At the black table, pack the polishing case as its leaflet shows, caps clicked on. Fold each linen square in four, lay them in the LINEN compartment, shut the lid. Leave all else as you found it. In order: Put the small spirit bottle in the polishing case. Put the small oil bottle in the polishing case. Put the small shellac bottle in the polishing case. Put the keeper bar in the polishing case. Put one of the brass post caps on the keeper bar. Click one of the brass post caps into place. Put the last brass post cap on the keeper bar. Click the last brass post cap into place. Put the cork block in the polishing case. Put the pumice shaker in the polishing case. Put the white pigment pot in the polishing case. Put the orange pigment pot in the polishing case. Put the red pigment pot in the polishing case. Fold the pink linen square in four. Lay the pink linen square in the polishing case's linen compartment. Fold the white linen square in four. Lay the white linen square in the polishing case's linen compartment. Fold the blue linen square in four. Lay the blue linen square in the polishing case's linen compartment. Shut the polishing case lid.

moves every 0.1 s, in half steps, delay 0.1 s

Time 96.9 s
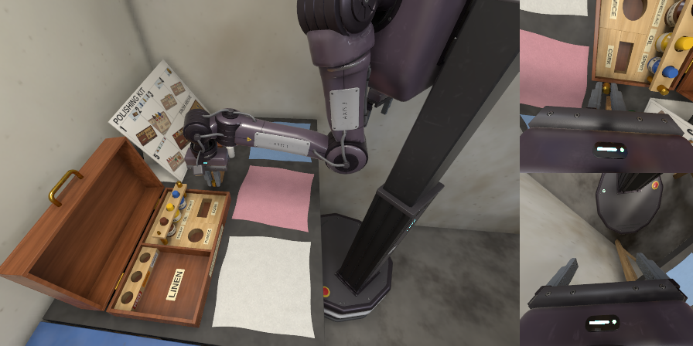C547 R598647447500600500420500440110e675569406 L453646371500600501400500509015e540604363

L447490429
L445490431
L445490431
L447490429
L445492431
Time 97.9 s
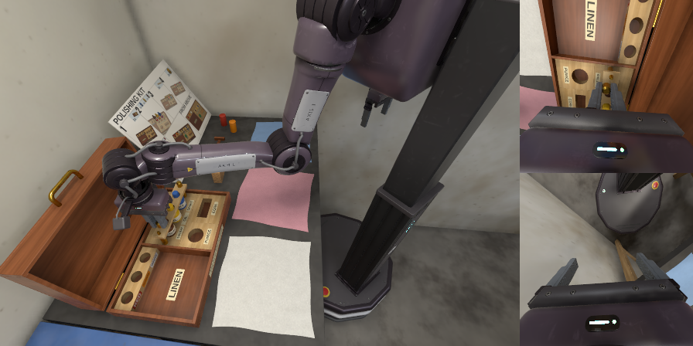C547 R598646447500600500420500440110e675569406 L423644337501600501400500510015e508603362

hold
hold
hold
hold
hold
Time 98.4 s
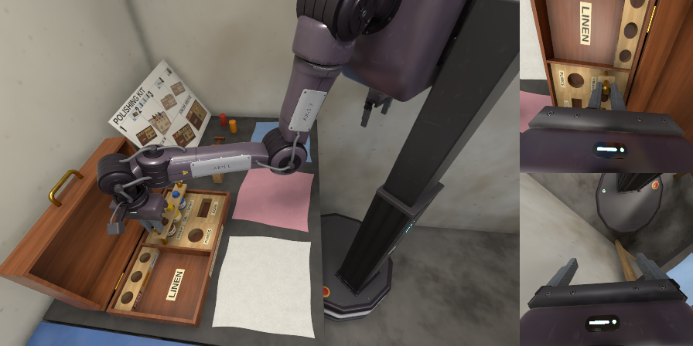C547 R598647447500600500420500440110e675569406 L422645336500600500400500510015e507602361

L502498500
L504498500
L506496500
hold
hold
hold
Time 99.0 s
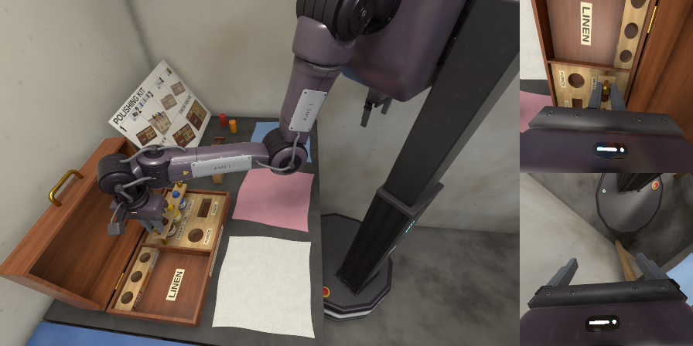C547 R598646447500600500420500440110e675569407 L422645336500600501400500510015e507602361

L502500500
L502502500
L502504502
L502504502
L502504500
L502504500
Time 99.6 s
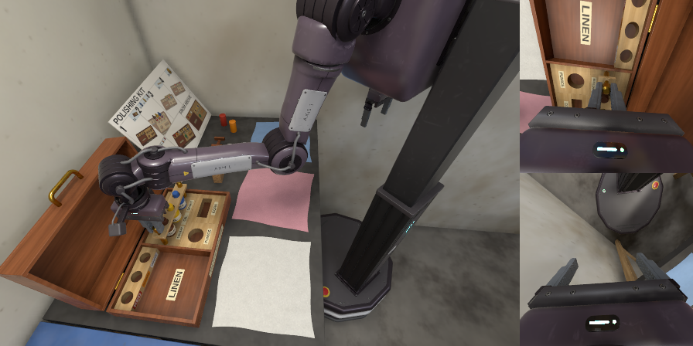C547 R598646447500600500420500440110e675569407 L422646336500600501400500510015e507602362

L502504500
L502504500
L504504500
L504504500
L502504500
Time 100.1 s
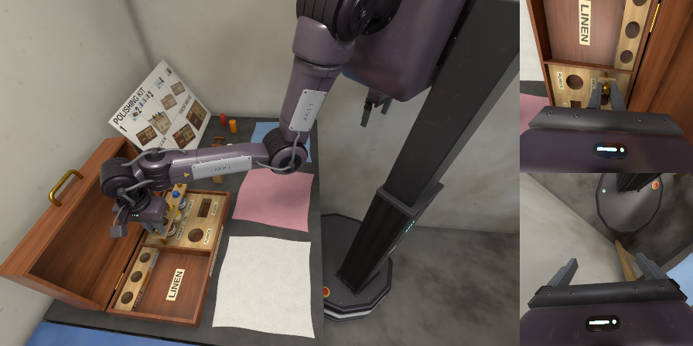C547 R598646447500600500420500440110e675569407 L422648336500600501400500510015e508602362

L502504500
L502504500
L502504500
L502504500
L502504500
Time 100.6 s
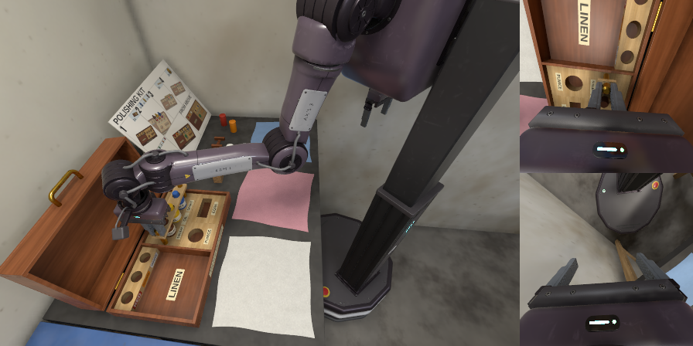C547 R598646447500600500420500440110e675569407 L422650336500600501400500510015e508602362

hold
L502498500
hold
hold
hold
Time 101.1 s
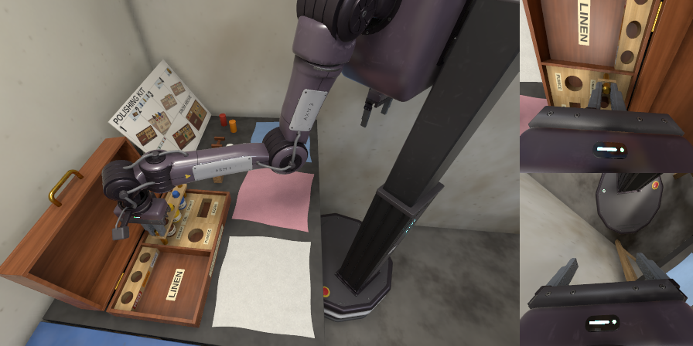C547 R598646447500600500420500440110e675569407 L422650336500600501400500510015e508602362

hold
hold
L502498500500500500510
L502498500500500500509
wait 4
L504498500
hold
hold
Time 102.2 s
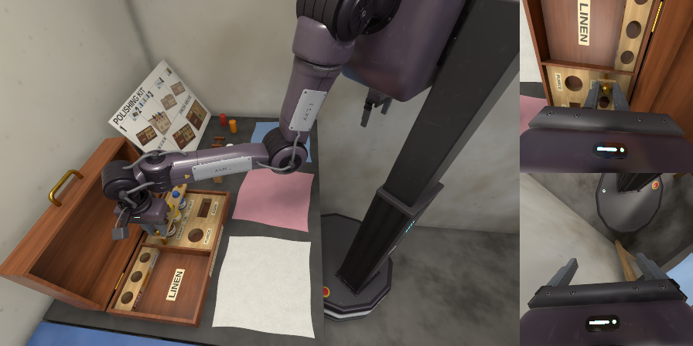C547 R598646447500600500420500440110e675569407 L422650336500600501400500510024e508602362

hold
L502492500
L502486500
L502480500
L502476500
L502478500
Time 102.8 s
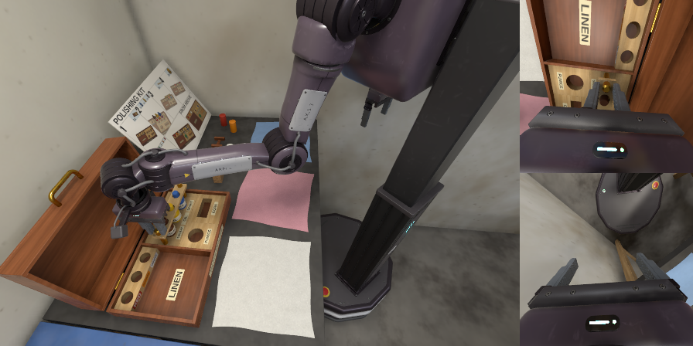C547 R598646447500600500420500440110e675569407 L422648336500600501400500510024e508602362

L502486500
L502492500
hold
hold
hold
L504498502498500502476
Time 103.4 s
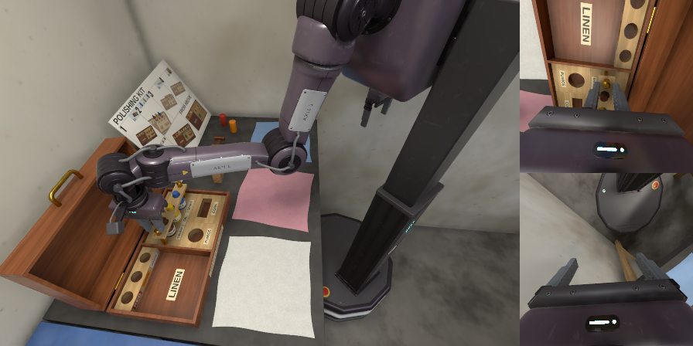C547 R598646447500600500420500440110e675569407 L422645336500600500400500510024e507602361

hold
L504498500500500500500
hold
hold
hold
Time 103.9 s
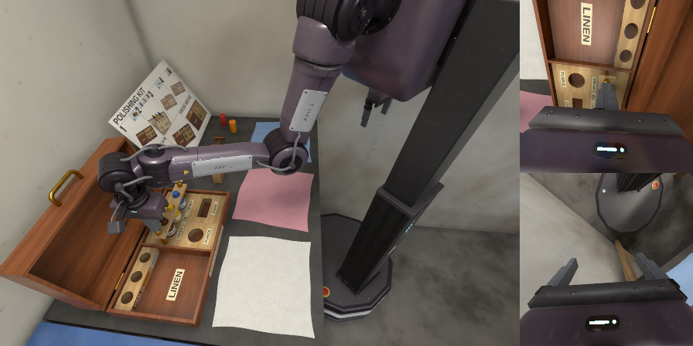C547 R598646447500600500420500440110e675569407 L422644336500600500400500510000e508602361

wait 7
L502502500
hold
L504502502
L504502502
L502504500
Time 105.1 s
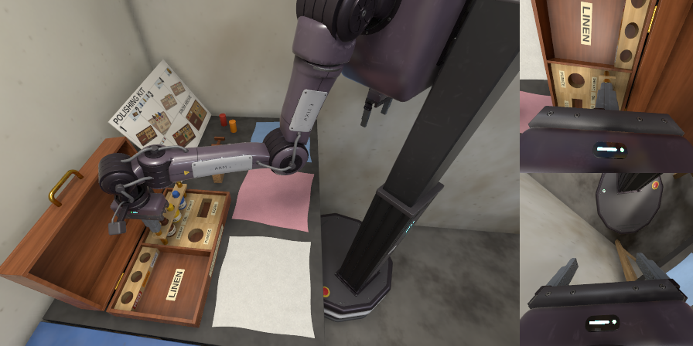C547 R598646447500600500420500440110e675569407 L422645336500600500400500510000e508602361

hold
L502504500
L502506500
L502508500
L502510500
L502512500
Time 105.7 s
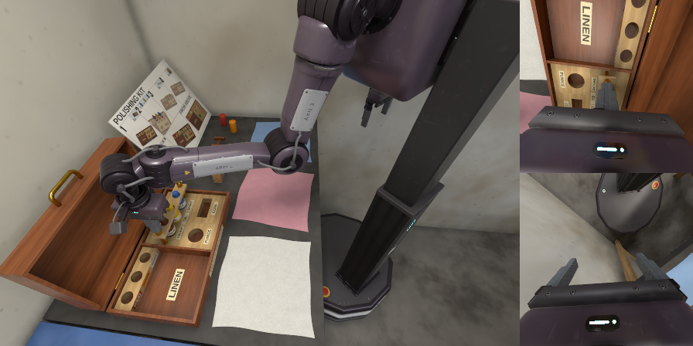C547 R598647447500600500420500440110e675569406 L422646336499600500400499510000e508602362

L502514500
L502516500
L502518500
L502520500
L502522500
L500522500
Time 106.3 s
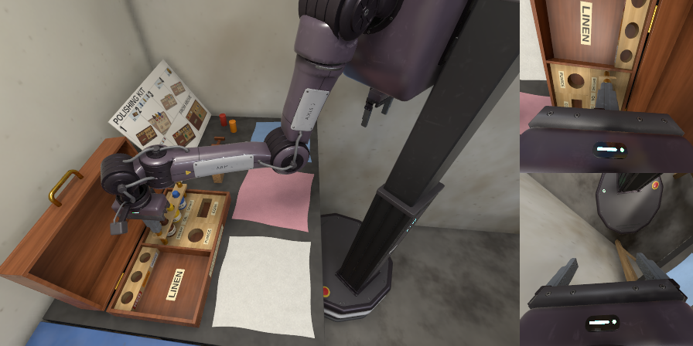C547 R598647447500600500420500440110e675569406 L422646336499600500400499510000e508602362

L500524500
L500526500
L500528500
L502530500
L502532500
L500534500
